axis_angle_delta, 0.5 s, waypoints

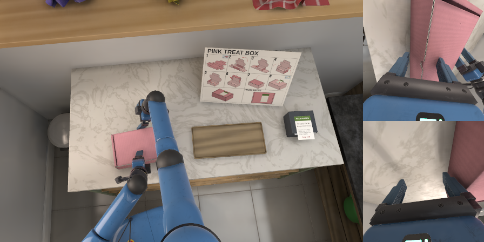R 647 -160 35, 7 45 -89, -98 18 1, 94. L 435 -117 63, 54 -10 -84, 82 -15 55, 71. Base. Camera 175 -230 1292, 30 -9 -95, -31 -95 0

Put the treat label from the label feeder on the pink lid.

right position: 0.5 -3.1 6.1; rotation: 0.05 -0.33 0.94 3.3; gripper: 9.1
left position: 0.0 0.0 7.4; rotation: 0.25 0.97 0.05 0.3; gripper: 7.0
base: 0.0 0.0 0.0
